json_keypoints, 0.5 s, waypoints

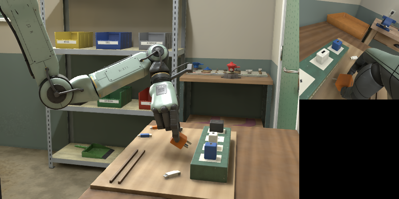R 554 85 881, 24 4 -97, 2 -100 -4, 18, tips 19 31 149, 20 83 150, 8 54 76, -13 52 68. Base. Camera 641 -974 1201, -16 97 -20, 99 16 1
{"arm": {"points": [525.3, 79.4, 997.9, 553.6, 103.8, 882.2, 554.5, 65.6, 880.7], "thumb": [19.4, 31.1, 148.6], "index": [19.9, 83.0, 149.9], "middle": [7.9, 53.9, 75.8], "ring": [-13.3, 52.0, 67.8]}, "base": [0.0, 0.0, 0.000]}

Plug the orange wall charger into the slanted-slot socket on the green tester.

{"arm": {"points": [524.6, 91.8, 976.7, 563.0, 100.3, 862.8, 561.2, 77.2, 862.8], "thumb": [20.4, 41.4, 146.7], "index": [21.4, 72.1, 147.8], "middle": [7.9, 53.1, 76.4], "ring": [-13.3, 51.4, 68.1]}, "base": [-0.1, 0.0, 0.000]}
